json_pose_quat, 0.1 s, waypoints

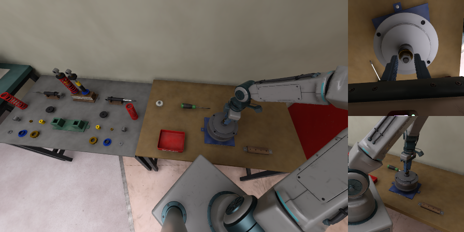R 416 232 159, -1 1 -100, -88 -48 0, 32. Base. Head 44 60. Camera -28 196 790, 36 34 -87, 69 -72 0
{"arm": {"position": [0.416, 0.232, 0.159], "rotation": [0.001, -0.859, 0.512, 0.004], "gripper": 0.032}, "base": [0.000, 0.000, 0.000], "head": [0.761, 1.047]}

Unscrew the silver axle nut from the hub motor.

{"arm": {"position": [0.416, 0.231, 0.159], "rotation": [0.002, -0.703, 0.711, 0.004]}, "base": [0.001, 0.000, 0.000], "head": [0.758, 1.047]}
